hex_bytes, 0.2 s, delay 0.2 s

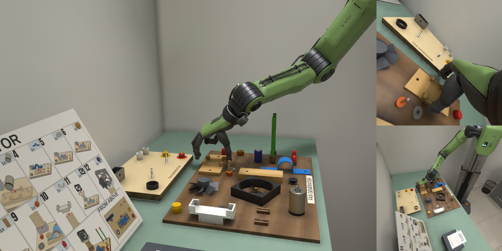R 65 383 1024, 4 98 19, -96 -2 29, 84, tips 15 -3 125, 24 96 126, 6 96 125, -10 40 67. Base. Camera 428, -1 27 96, 100 3 0

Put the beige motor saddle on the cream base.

80A8008528118057F020A800800800800800800800800800800800800800800800
